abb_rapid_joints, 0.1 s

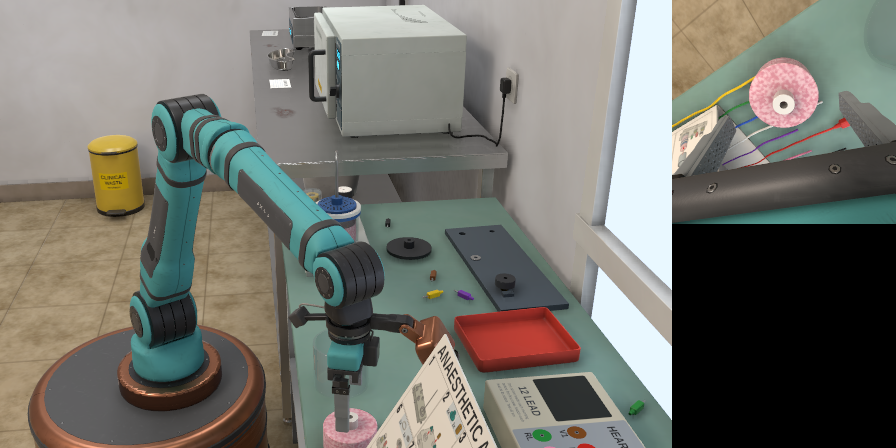R joints 49 20 83 0 76 -45, 583 -603 89, 0 0 -100, 8 100 0, 110. Base. Camera 685 -1605 849, -11 90 -41, 99 11 -1
MoveAbsJ [49.1,20.5,83.1,0.0,76.3,-44.7], vmax, fine, tool0;
g_MoveTo 109.7;
Set_base [0.0,0.0,0.0];

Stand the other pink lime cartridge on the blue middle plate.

MoveAbsJ [49.1,20.5,83.3,-0.1,76.0,-44.7], vmax, fine, tool0;
Set_base [0.1,0.0,0.0];
